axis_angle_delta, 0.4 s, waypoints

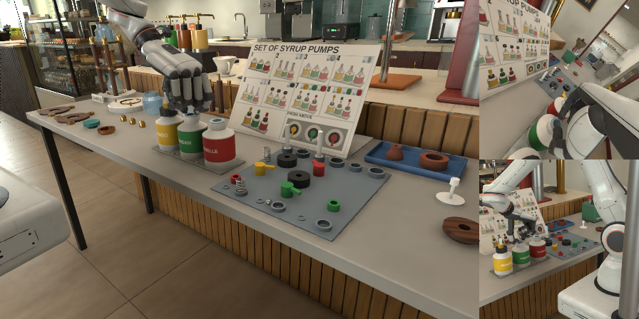R 577 0 113, 1 -4 -100, 10 -99 4, 8, tips 24 45 154, 25 88 157, 9 61 102, -14 56 89, -31 56 80. Base. Camera 19 -576 338, 73 55 -41, 59 -81 -4

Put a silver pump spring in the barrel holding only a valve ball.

position: -0.1 0.0 4.7; rotation: -0.73 0.67 0.13 0.4; gripper: 0.8; thumb: 0.0 0.0 0.0; index: 0.0 -0.1 0.0; middle: 0.0 0.0 0.4; ring: 0.0 0.0 0.5; little: 0.0 0.0 0.4
